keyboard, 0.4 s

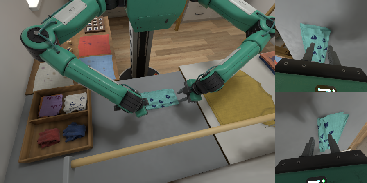R 51 630 293, 32 90 31, -35 -20 92, 39. L 261 631 360, -34 92 17, 9 21 -97, 39. Base. Camera 719, 2 85 52, 100 -3 0

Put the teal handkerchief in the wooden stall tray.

R> d4 r10 w2 k6 q10 l4 L> a10 r9 w17 k8 e13 l7
